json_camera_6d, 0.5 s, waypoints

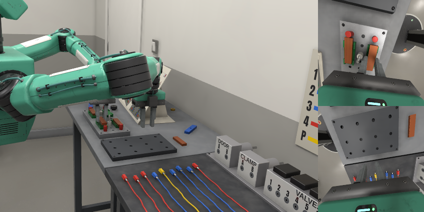R -42 64 1219, -6 96 29, 91 -7 41, 26. L -252 55 1471, -6 95 29, -91 7 -41, 21. Base. Camera 549, 6 -96 -29
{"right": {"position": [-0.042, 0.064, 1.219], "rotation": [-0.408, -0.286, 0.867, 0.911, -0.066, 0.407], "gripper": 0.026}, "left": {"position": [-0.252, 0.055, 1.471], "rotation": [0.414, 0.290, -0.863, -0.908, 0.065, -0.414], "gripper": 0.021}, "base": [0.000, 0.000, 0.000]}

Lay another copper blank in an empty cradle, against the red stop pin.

{"right": {"position": [-0.042, 0.064, 1.219], "rotation": [-0.408, -0.286, 0.867, 0.911, -0.066, 0.407], "gripper": 0.026}, "left": {"position": [-0.251, 0.065, 1.471], "rotation": [0.408, 0.286, -0.867, -0.911, 0.067, -0.406], "gripper": 0.010}, "base": [0.000, 0.000, 0.000]}
